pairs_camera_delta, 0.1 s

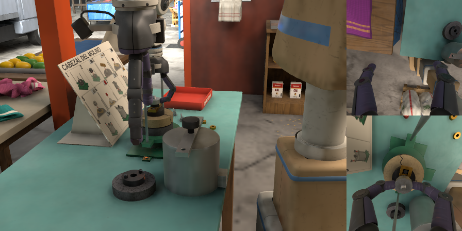R -56 -37 1177, 3 93 35, 100 -1 -5, 28, tips 0 -24 130, 0 21 130. L -45 -3 554, 3 93 36, 4 -36 93, 126, tips 0 75 146, 0 -74 147. Base. Camera 522, -3 -93 -36

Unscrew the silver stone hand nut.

R: position x=+0 y=-1 z=+1 rotation rx=-1.0 ry=-29.4 rz=-11.3 grip=-15 thumb thumb_x=+0 thumb_y=+8 thumb_z=-3 index index_x=+0 index_y=-11 index_z=-6 | L: position x=+0 y=+0 z=+0 rotation rx=-0.1 ry=+0.0 rz=+0.0 | base forward=+0 left=+0 turn_left=+0.0
